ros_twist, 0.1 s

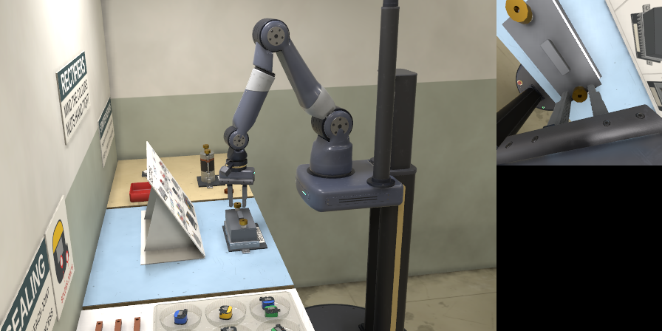R 394 51 94, 1 1 -100, 96 -28 1, 33. Base. Camera 605 1718 771, -14 -94 -31, -99 16 -2

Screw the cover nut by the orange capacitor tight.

twist: {linear: {x: 0.001, y: 0.000, z: 0.000}, angular: {x: -0.03, y: 0.04, z: 1.99}}
gripper: {position: 0.033}
cmd_vel: {linear: {x: 0.000, y: 0.000}, angular: {z: 0.00}}
